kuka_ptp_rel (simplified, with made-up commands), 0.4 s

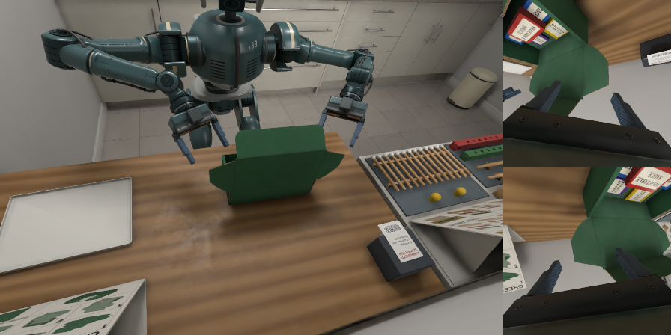R joints 123 62 -116 131 -127 45 -115, 495 -160 206, 77 36 -53, -42 91 0, 99. L joints 78 72 -64 116 88 -48 -6, 522 219 220, 65 -53 -54, 71 68 18, 94. Torso joints 244. Base. Camera 957 -220 712, -59 25 -77, 27 96 10

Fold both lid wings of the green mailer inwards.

L: PTP_REL {A1 -1.57, A2 -0.14, A3 -0.40, A4 -1.58, A5 0.25, A6 1.22, A7 7.27}
